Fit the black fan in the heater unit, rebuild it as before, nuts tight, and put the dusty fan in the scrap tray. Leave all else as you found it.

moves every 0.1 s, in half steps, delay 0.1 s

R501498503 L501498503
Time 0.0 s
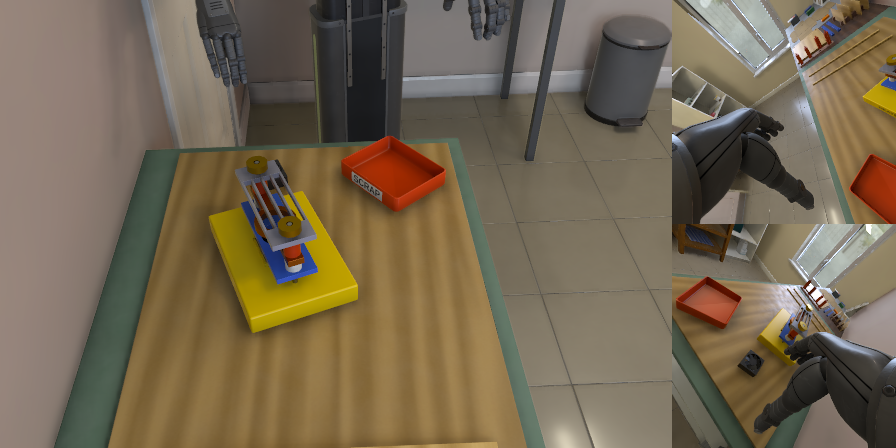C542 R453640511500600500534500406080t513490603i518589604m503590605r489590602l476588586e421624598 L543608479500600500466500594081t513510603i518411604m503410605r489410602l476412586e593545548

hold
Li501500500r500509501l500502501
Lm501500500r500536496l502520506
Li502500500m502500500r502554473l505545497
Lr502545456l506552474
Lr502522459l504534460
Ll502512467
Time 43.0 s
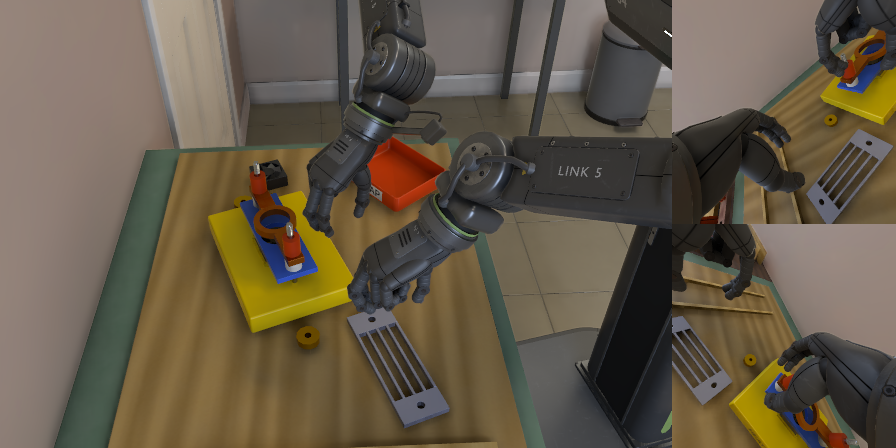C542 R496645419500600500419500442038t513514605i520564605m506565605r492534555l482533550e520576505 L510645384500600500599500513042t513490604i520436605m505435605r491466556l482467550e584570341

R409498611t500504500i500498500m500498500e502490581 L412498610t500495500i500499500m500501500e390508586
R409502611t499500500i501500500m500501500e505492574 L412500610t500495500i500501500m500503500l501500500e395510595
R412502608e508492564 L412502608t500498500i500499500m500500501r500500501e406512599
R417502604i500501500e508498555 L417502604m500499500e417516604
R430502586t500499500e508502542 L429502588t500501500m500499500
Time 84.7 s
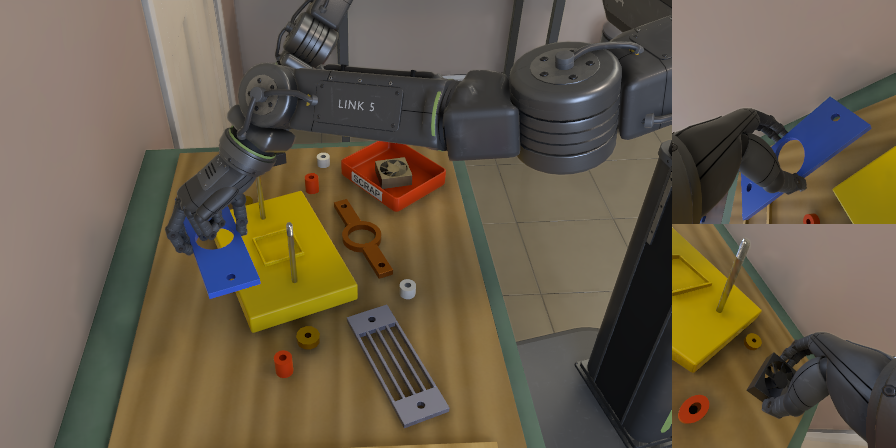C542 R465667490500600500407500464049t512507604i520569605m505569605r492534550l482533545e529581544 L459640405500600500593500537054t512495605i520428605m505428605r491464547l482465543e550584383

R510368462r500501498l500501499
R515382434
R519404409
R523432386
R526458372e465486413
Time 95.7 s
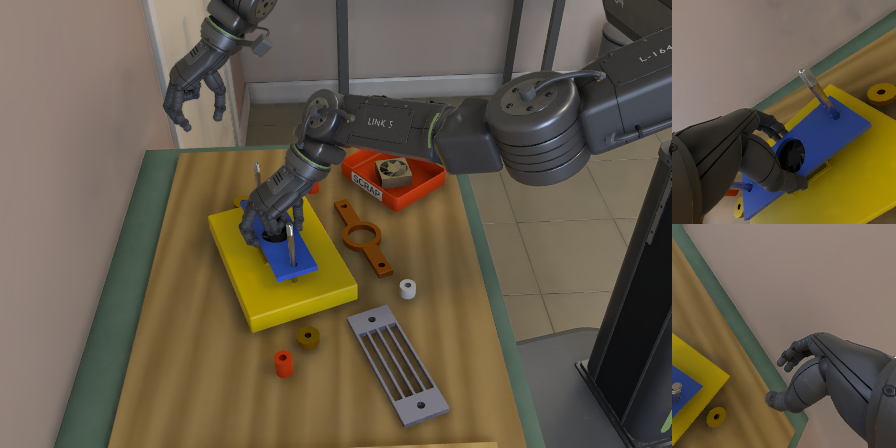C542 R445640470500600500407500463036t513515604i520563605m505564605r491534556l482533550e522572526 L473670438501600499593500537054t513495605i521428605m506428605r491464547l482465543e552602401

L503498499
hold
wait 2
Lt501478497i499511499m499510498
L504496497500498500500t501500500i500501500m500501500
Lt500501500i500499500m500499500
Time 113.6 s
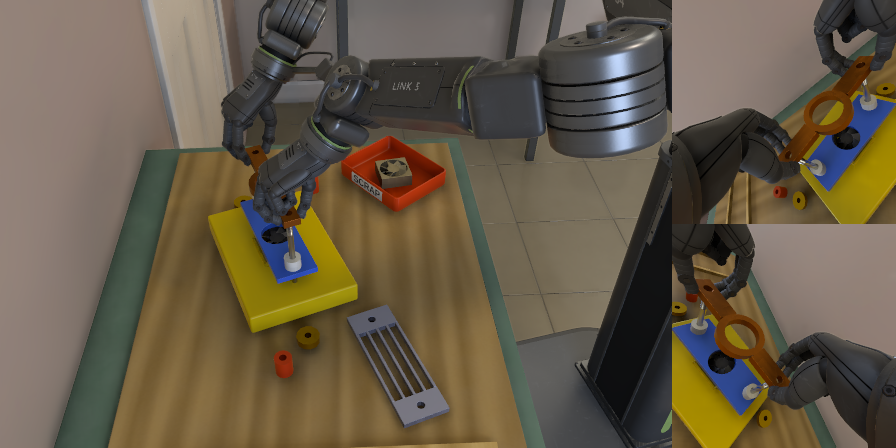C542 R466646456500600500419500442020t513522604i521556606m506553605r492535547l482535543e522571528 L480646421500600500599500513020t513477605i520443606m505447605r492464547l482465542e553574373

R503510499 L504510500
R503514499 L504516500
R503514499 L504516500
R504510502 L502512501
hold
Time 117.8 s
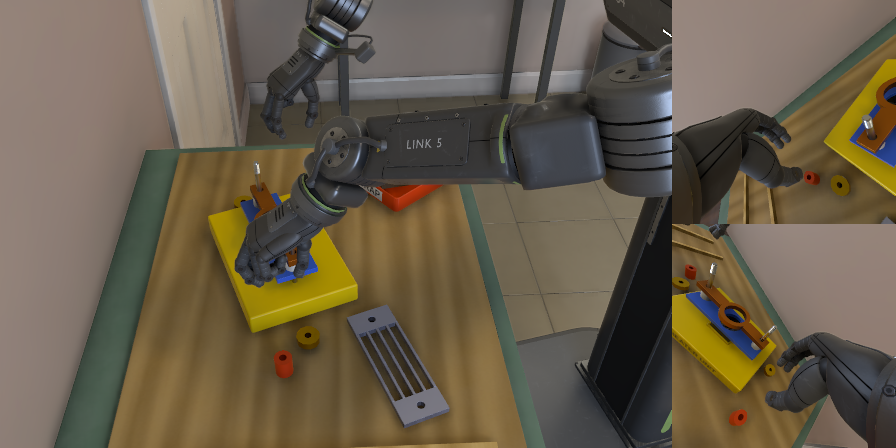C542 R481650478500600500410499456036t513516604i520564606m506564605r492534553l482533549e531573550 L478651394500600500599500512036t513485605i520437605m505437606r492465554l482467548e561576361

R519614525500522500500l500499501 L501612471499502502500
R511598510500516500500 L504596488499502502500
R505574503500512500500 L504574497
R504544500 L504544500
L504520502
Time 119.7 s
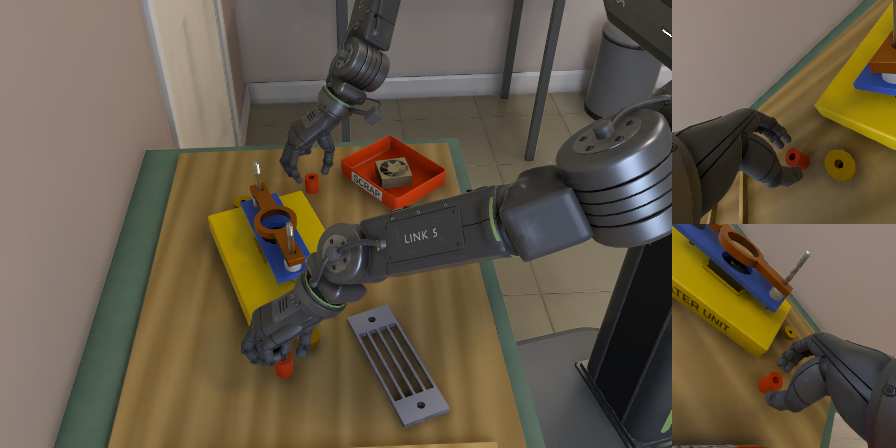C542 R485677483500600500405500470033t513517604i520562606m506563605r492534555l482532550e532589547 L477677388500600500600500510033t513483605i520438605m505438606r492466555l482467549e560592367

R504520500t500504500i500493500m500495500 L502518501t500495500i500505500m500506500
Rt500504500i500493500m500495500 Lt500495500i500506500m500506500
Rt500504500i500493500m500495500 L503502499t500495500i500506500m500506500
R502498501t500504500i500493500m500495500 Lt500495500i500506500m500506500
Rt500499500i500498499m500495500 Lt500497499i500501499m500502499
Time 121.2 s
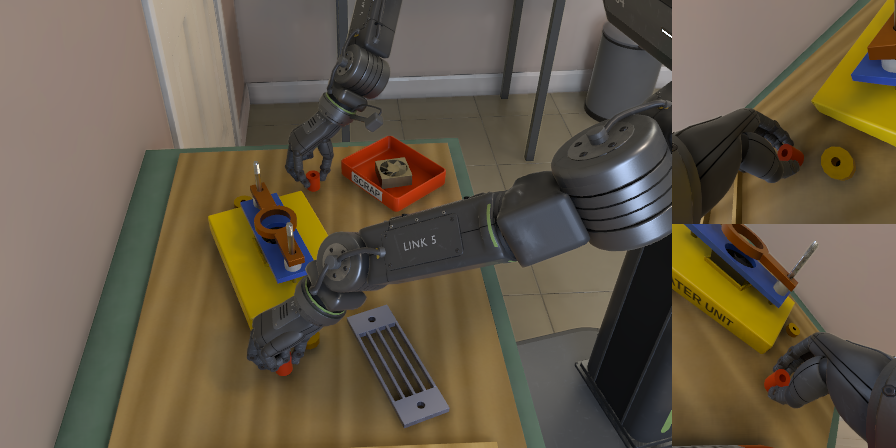C542 R485679483500600500405500470016t512522605i520551606m505552605r492534551l483533547e532591546 L477679388500600500600500510016t513475605i520446605m505447605r492466551l482467545e560594368

R502402496500490500500r500500498l500500498 L505402503
R502386496500488500500t502512497m500496499r499500498 L505384503m500506498r500499498l500499498
R496376489500484500500t502514496i498490496m500495498r499501498l500501499e503426521 L505376512500498500500
R490376479500480500500l500501499e496422507 L505374525
R477384462500478500500t503514496m500496498 L505384547501498498500e495430497
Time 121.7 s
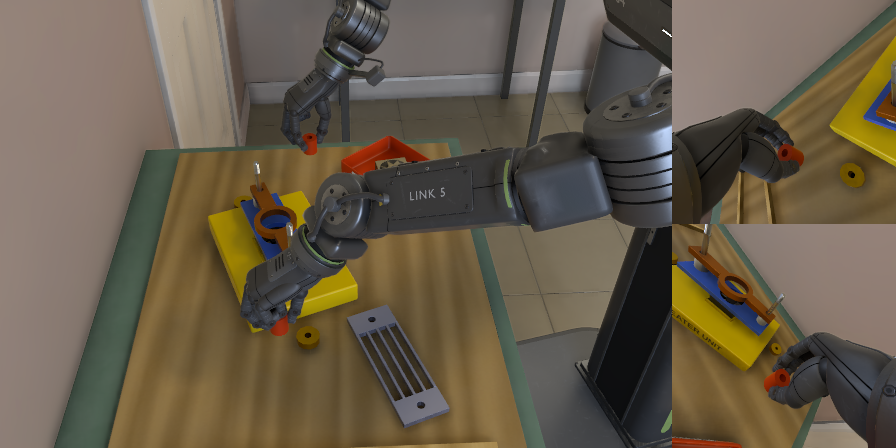C542 R484657482499600500407499463016t512522605i521550606m505551605r492534549l482533544e533579552 L478657389499600500599501510016t513475605i520446605m506447605r492465548l482465543e562581361

R462398441500478500500i497490497r500501499l500501499 L506398572501498498500r499499499
R450420421500478500500 L506420595501496498500
R442442406500478500500 L507444611
R439468403500480500500 L509470616
R442490406500484500500 L510492610500498500500e463500556
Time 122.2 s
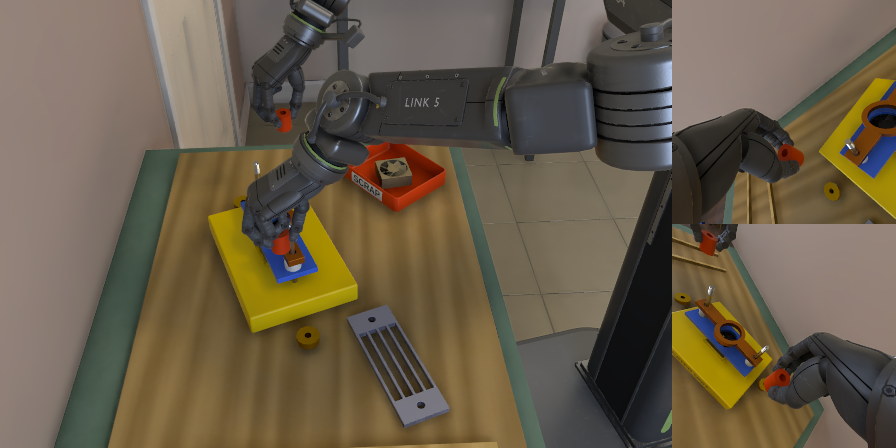C542 R475639468500600500415500448016t512522605i520551606m505551605r492535548l482534543e528566544 L479639406500600500599500512016t513475605i520446605m506447606r491464547l482465543e559570363

R454510426500488500500 L509512589e468510551
R473526451499492502500 L506528559e476516539
R487530476 L505530531
R498522490
hold
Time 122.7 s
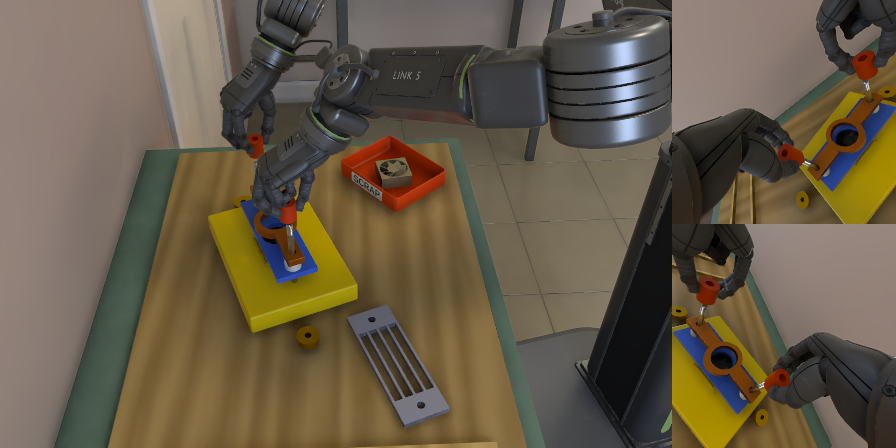C542 R466643456500600500419500442016t512522605i520551606m505551605r492535547l482534543e523569529 L480643421500600500599500513016t513475605i520446605m506447606r491464547l482465543e554571372

R503502499
hold
Ri498489496m500497499r500501499l500501499 L503500499
hold
R503502499 L503502499
R502504496 L503506499
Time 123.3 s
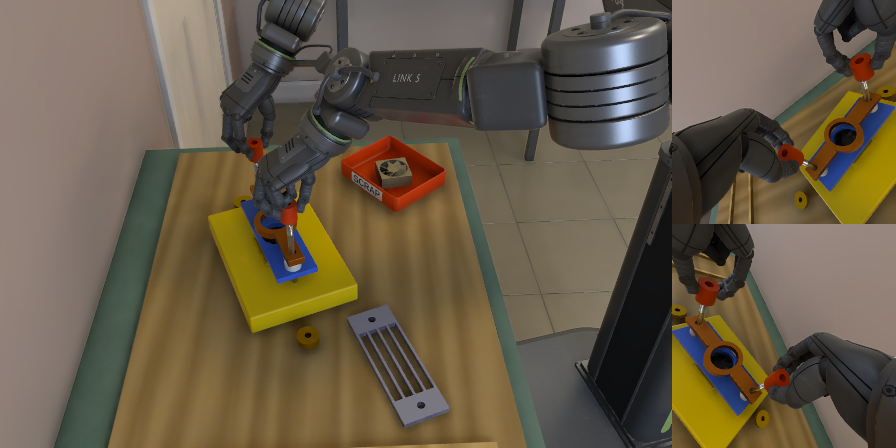C542 R466643456500600500419500442016t512522605i520551606m505551605r492536547l482535543e522570528 L480644421500600500599500513016t513475605i520446605m506447606r491464547l482465543e553572373

R503508495 L503508499
R503510495 L503510499
R504512497 L503512499
R504512500 L503512499
R504508502
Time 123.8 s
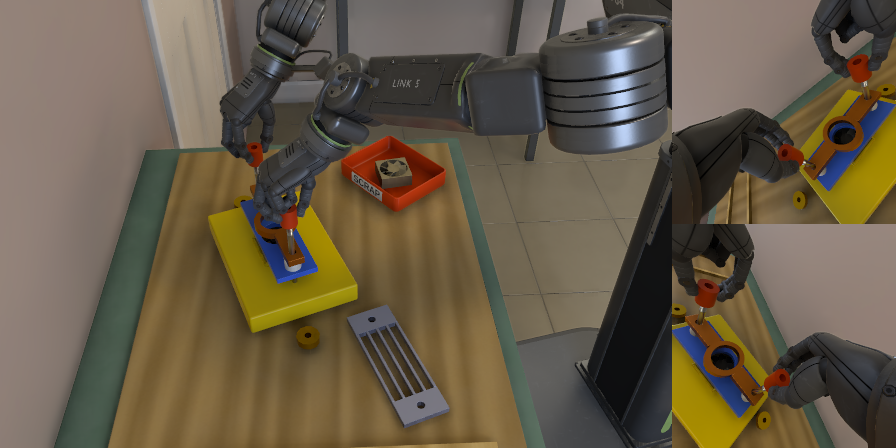C542 R466645455500600500419500442016t512522605i520551606m505551605r492536547l482535542e522571527 L480645421500600500599500513016t513475605i520446605m506447606r491464547l482465543e553573373

hold
hold
hold
R503516499 L503516499
R503534499e498518486 L503534499
R503550499e498524481 L504550502t502487496r500499500
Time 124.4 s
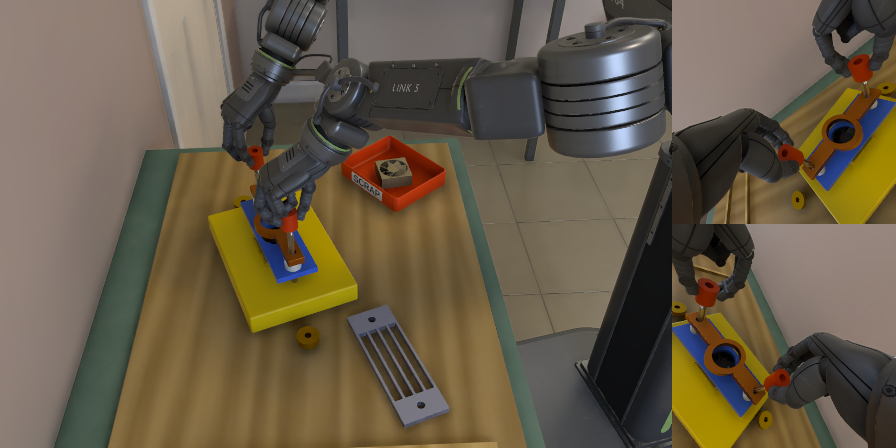C542 R466647456500600500419500442016t512522605i520551606m505551605r492536547l482535542e522572527 L480647421500600500599500513016t513475605i520446605m506447606r491464547l482465543e553575373

R504552500 L502552501
R504544500 L504546502
R504534500 L504534500
R503518499 L504518500
Rt503510498i498492497m500498500 Lt501490497i499505498m499505498
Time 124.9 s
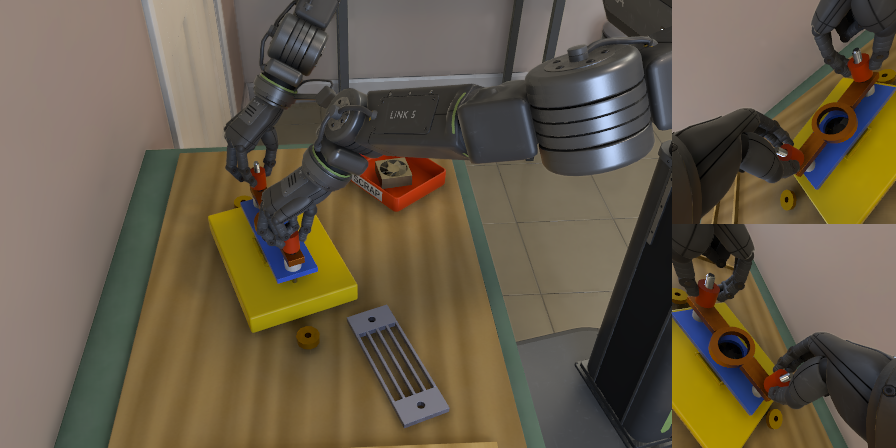C542 R466657456500600500419500442016t512522605i520550606m505551605r492536547l482535542e522577525 L480657421500600500599500513016t514475605i520446605m506447605r491464547l482465543e553581375

R503500499500498500500t501503499i499497499m500499500 Lt500497499i500502499m500502499
Rt500499500i500501500m500501500 L503498499500498500500t500501500i500499500m500499500
R504498500t500499500i500501500 Lt500501500i500499500
Rt500499500i500502500m500502500 Lt500502500i500498500m500498500
Rt500498500i500502500m500503500 Lt500502500i500497500m500497500
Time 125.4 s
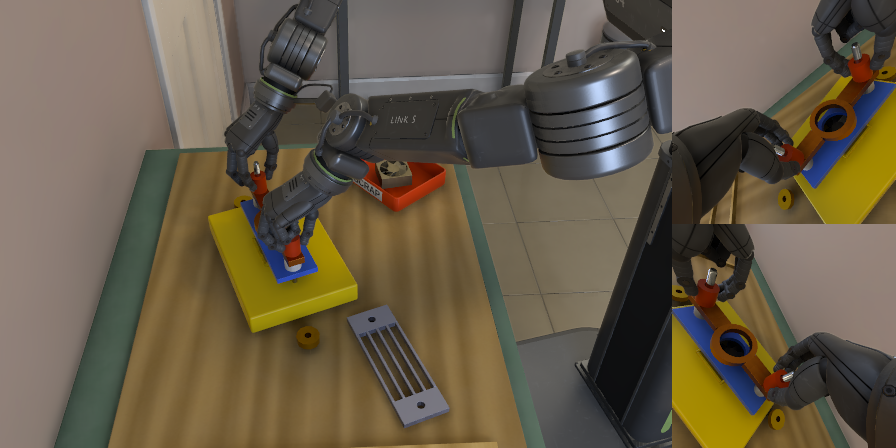C542 R466658456500600500419500441019t512520605i520552606m505552605r492536547l482535542e522578524 L480658421500600500599500514019t513477605i520445605m506446606r491464547l482465543e553581376

Rt500495500i500507500m500507500r500499501l500499501 Lt500505500i500495500m500493500r500501501l500500501
Rt500493500i500511500m500509500l501498502 Lt500507500i500493500m500492500r500500503
Rt501496500i500509499r500500504l500499503 Lt500505500r500501504l500502504
Rt501499500r500499504l501498504 Lr500503504l501503504
Rr500499506l500499505 Lr500502505l501502505
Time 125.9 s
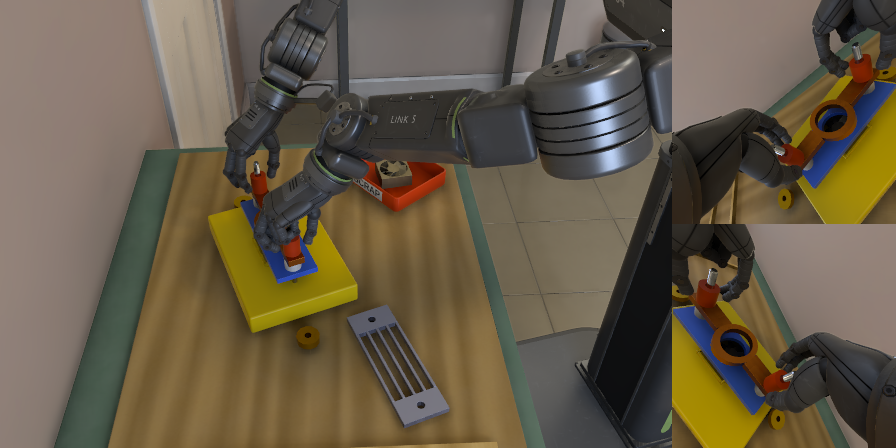C542 R466658456500600500419500441034t512514605i520562606m505561605r492535548l482534544e522578524 L480658421500600500599500514033t513483605i520438605m506438606r491464549l481465544e553581376

Rt500501500 Ll500500503
R504500500r500499504 Lr500499503l500499502
Rr500500502l500500501 Lr500500502l500500501
Rl501500501 Ll501500501
hold
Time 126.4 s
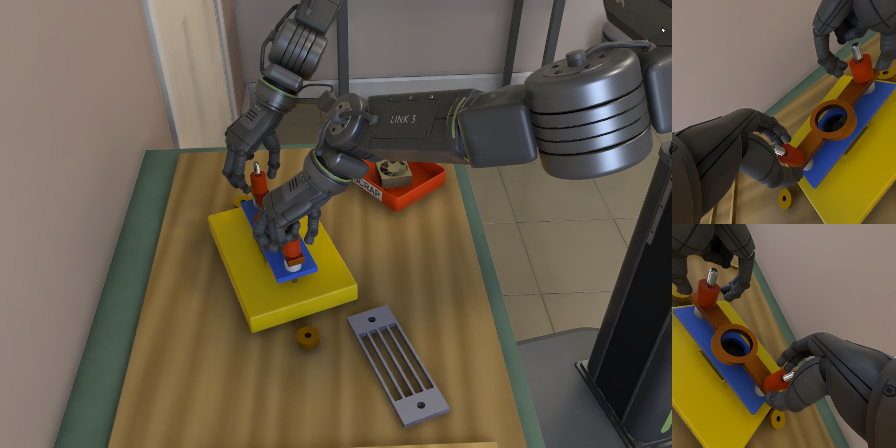C542 R466658456500600500419500441035t513515605i520563605m505563605r492534555l482533549e522578524 L480658421500600500599500514035t513484605i520437605m506437606r491466555l482467549e553581376

hold
R504478500 L502478501t499500500
R505454498 L503454499
R510424494 L508426493e505456480
R520412483t500498500i500502500m500503500 L520412483t500503500i500498500m500498500
R542424456t500492500i500508500m500509500 L542426456t500508500i500492500m500492500
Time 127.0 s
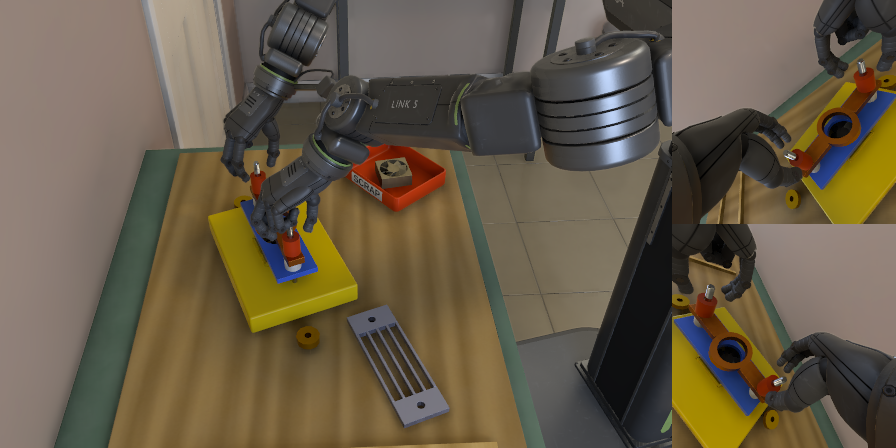C542 R466650455500600500419500441035t512515605i520563605m505563605r492534555l482533550e522575526 L481650421500600500599500514035t512484605i520437605m506437606r492466556l482467550e553578374

R565452427t500487500i500513500m500514500e495472466 L565454427t500514500i500487500m500487500e551462420
R582480407t500483500i500517500m500517500e493488447 L580480406t500517500i500483500m500483500e566476408
R588494399t500485500i500513500m500514500e492496436 L588494396t500515500i499487500m500486500e577480409
R591500398i500508500 L590502395i500492500e588486410
R592502401 L591504398i500497500e594492415
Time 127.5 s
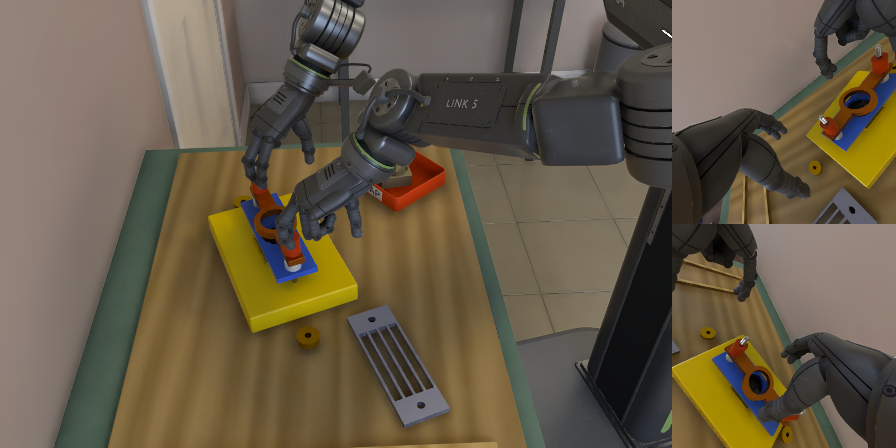C542 R480643439500600500419500441073t512496605i520582605m505582606r492534555l482533550e521569520 L494642404499600500599501514074t512504605i520418605m506418606r492466556l482467550e564570357

R591506402 L591508398i500499500e603498419
R591512402 L590514400e605506429
R588530405 L588532405e598514442
R579548412 L580550410500502500500e590520453
R567574428500502500500 L566574426
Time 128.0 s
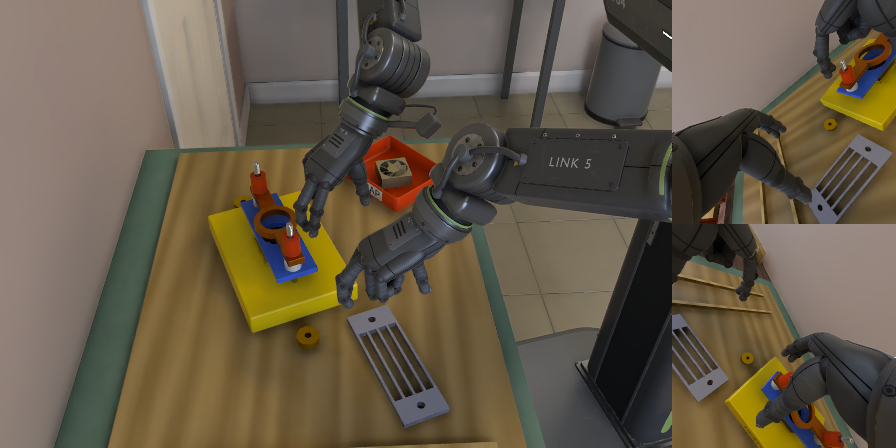C542 R498646417500600500419500441077t512494605i520584605m505584606r492534555l482533550e520572503 L512646382499600500599500514078t512506605i520416605m506416606r492466556l482467550e585570340

R552596445 L553598444
R535610466e526580444 L536612464
R521614481e528578458 L521614481
R510598494e525566472 L510598494
R504576500e520554483 L504576500
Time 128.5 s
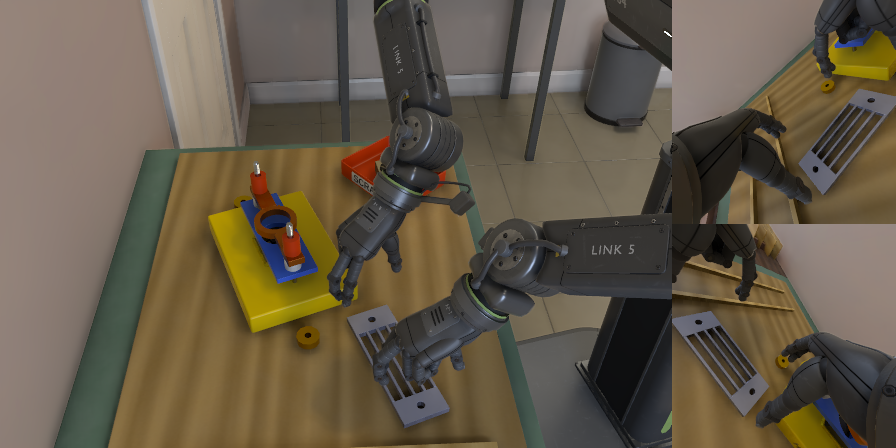C542 R506667407500600501418501442077t512494605i520584605m505584606r492534555l482533550e525586489 L520667372500600501599500513077t512506605i520416605m506416606r492466556l482467550e593579337

R503544504e512532490 L504544502
R502522505
hold
hold
hold
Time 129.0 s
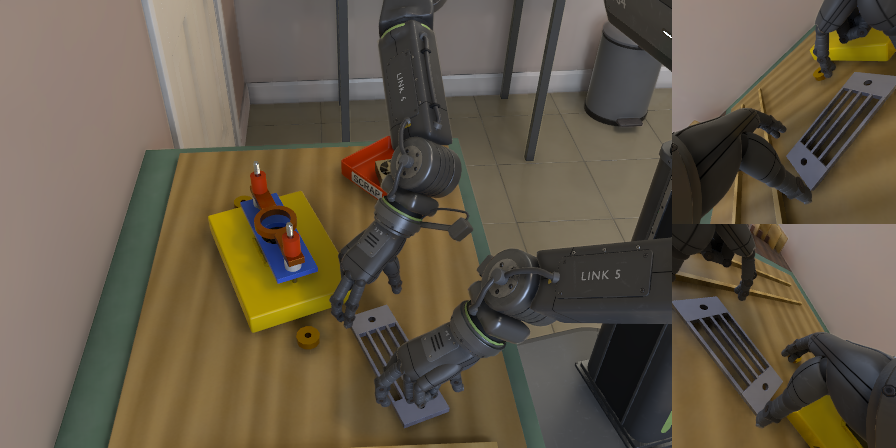C542 R507675407500600500419500442077t512494605i520584605m505584606r492534555l482533550e527593486 L520675371500600500599500513077t512506605i520416605m506416606r492466556l482467550e591585338

L501498503
hold
R501498503 L500498504
R500498504 L500496504
hold
hold
R501498503 L501498503
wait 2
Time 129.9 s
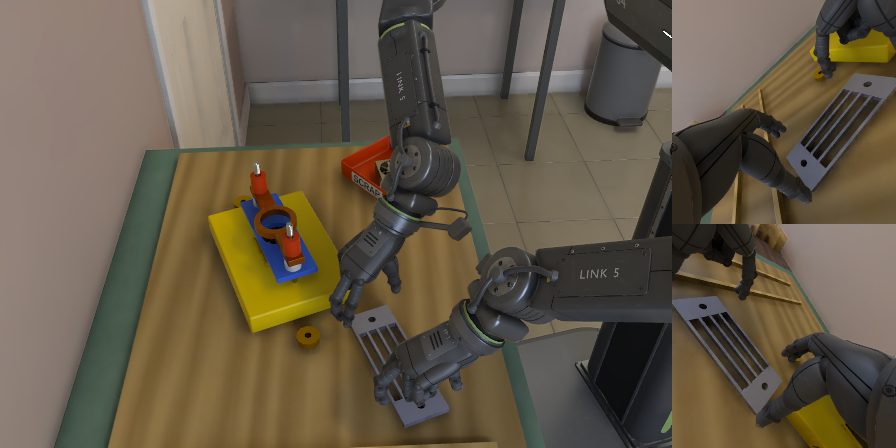C542 R506675407500600500419500442077t512494605i520584605m505584606r492534555l482533550e527593487 L520675372500600500599500513077t512506605i520416605m506416606r492466556l482467550e591584338

R505512503497500501500 L504512504499502502500
R509524504496502503500e510532503 L509526504
R509538504e516548504 L509538504
R504542504t500502500i500498500m500498500e518546500 L505542503499500502500t500498500i500502500m500502500
R503538504t500504500i500495500m500496500 L504538502t500496500i500505500m500504500
R501530503t500504500 L502530501t500496500
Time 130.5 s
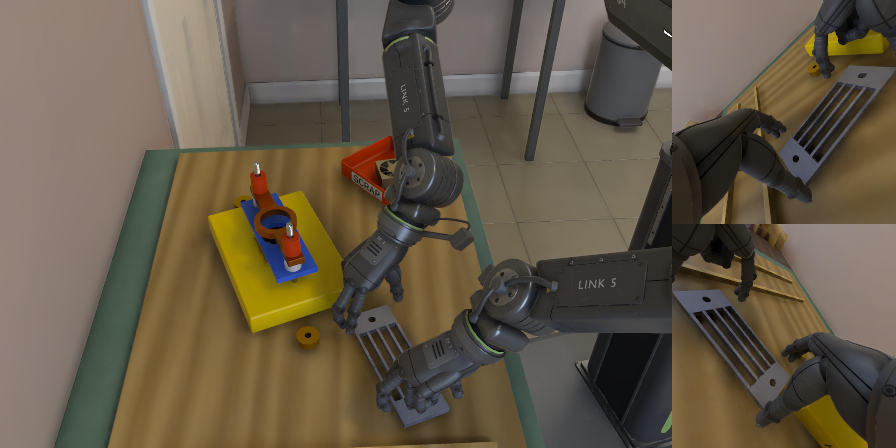C542 R507680407499600499418499443076t512495605i520583605m505584606r492534555l482533550e529599487 L521680372499600500599501512077t512505605i520416606m506416606r492466556l482467550e591588339

R504518502t500504500i500496500m500496500 L501518503t500496500i500504500m500504500
Rt500504500i500496500m500496500 Lt500496500i500504500m500504500
Rt500504500i500496500m500495500 Li500504500m500505500
Rt500505500i500496500 Lt501495500i500504500
Rt501500500i500501500m500495500 Li500504500m500505500
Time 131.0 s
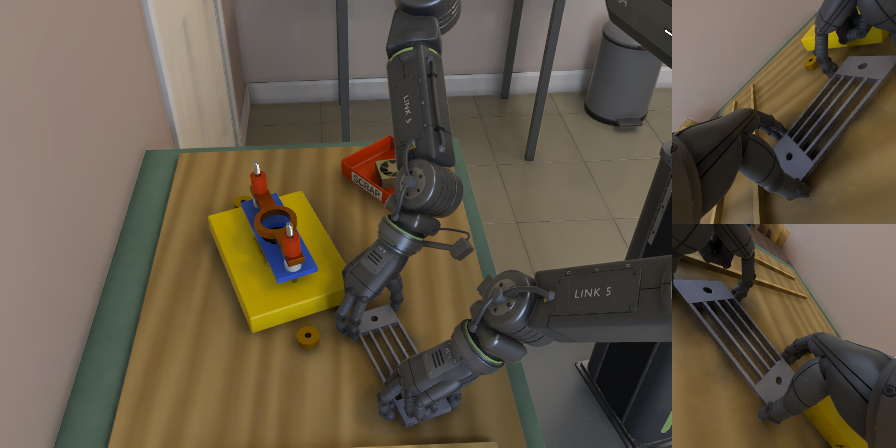C542 R507684407499600499418498443066t512499604i520576605m505579605r492534555l482533550e530602487 L521684372498600500599502512067t511502604i520424605m505421605r492466556l482467550e590591340

Rm500495500 Lt501499500i500499500m500505500
R501504503m500495500 Lm500505500
Rm500495500 Lm500505500
Rm500495500 Lm500505501
Rm500495501 Lm500505501
Rm500495501
Rm500495501 Lm500505500
Rm500495500 L504504502
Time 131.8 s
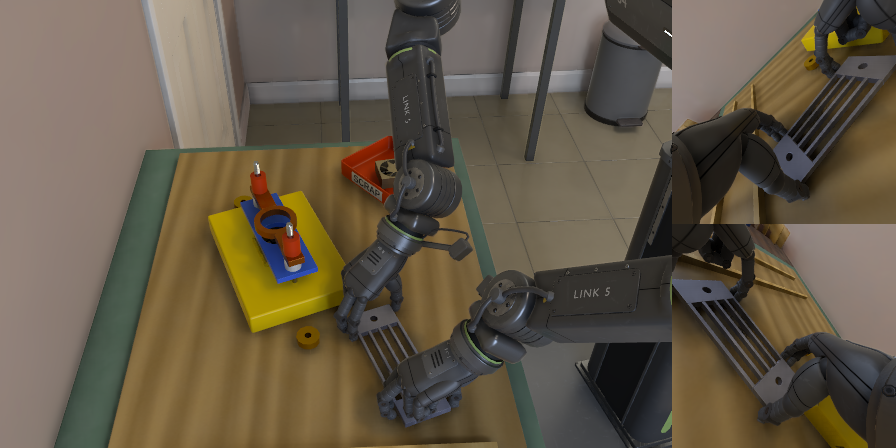C542 R507684407498600499418498443066t513497604i520578605m505575605r492534555l482533550e530602487 L521684372498600500599502512067t512503604i520423605m505423605r492466556l482467550e590591340

hold
Lm500505500
Rm500495500
hold
Lm500505501
Rm500495500
Rt500506501i500498500m500498500
